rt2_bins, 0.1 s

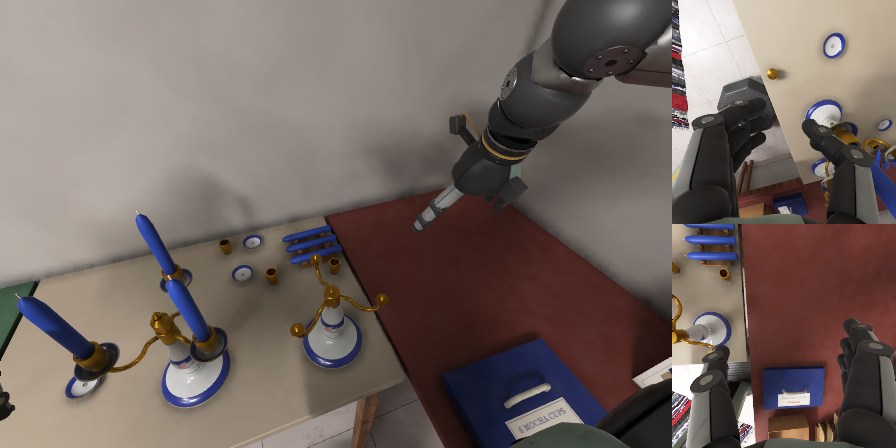R 432 -358 311, 33 -10 -94, 6 -99 13, 126, tips 0 -75 145, 23 74 147, 0 74 147, -23 74 147. L 346 321 226, 8 -5 -100, 93 -35 9, 42, tips 0 30 145, 23 -29 147, 0 -29 147, -23 -29 146. Base. Camera 132 -28 620, 71 -26 -66, -34 -94 0

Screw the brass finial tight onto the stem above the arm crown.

0 128 128 128 128 128 128 0 128 128 128 128 128 128 128 128 128 128 128 128 127 131 110 128 132 147 170 128 128 128 128 128 128 128 128 128 128 128 128 128 128 128
